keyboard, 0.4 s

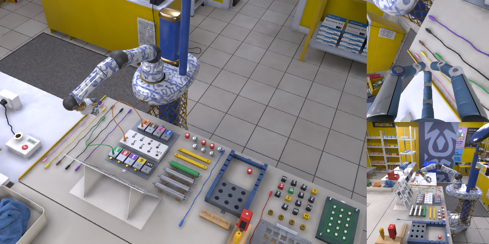R -437 1406 1419, 27 74 62, -30 67 -68, 13, tips 0 -14 146, 12 8 147, -13 7 146. Base. Camera 2382, 3 72 69, 100 -4 0

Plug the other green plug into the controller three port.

> d4 f79 w10 x1
